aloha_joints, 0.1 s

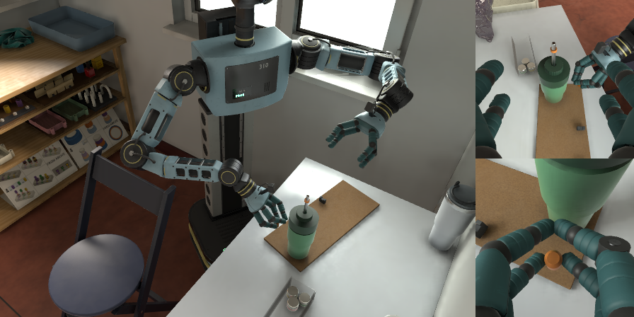R joints 24 47 -51 119 -146 46 -72, 488 -74 94, 57 50 -65, 66 -75 0, 0, tips 19 -7 131, 19 6 131, -19 14 131, -19 -16 131. L joints 76 60 -65 103 -58 54 -131, 522 101 349, 23 -84 -49, -96 -27 0, 92, tips 19 54 131, 19 -54 131, -19 -54 131, -19 54 131. Torso joints 664. Base. Camera 1160 -525 1066, -68 31 -67, 41 91 1
[1.330, 1.044, -1.134, 1.804, -1.013, 0.939, -2.280, 0.82, 0.019, 0.054, 0.131, 0.019, -0.054, 0.131, -0.019, -0.054, 0.131, -0.019, 0.054, 0.131, 0.417, 0.826, -0.883, 2.081, -2.552, 0.809, -1.248, 0.00, 0.019, -0.007, 0.131, 0.019, 0.006, 0.131, -0.019, 0.014, 0.131, -0.019, -0.016, 0.131, 0.664, 0.000, 0.000, 0.000]

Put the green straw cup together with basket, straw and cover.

[1.330, 1.045, -1.134, 1.805, -1.013, 0.938, -2.280, 0.83, 0.019, 0.054, 0.131, 0.019, -0.055, 0.131, -0.019, -0.055, 0.131, -0.019, 0.054, 0.131, 0.516, 0.816, -0.812, 2.220, -2.516, 1.041, -1.134, 0.00, 0.019, -0.005, 0.130, 0.019, 0.001, 0.129, -0.019, 0.010, 0.129, -0.019, -0.012, 0.129, 0.664, 0.000, 0.000, 0.000]
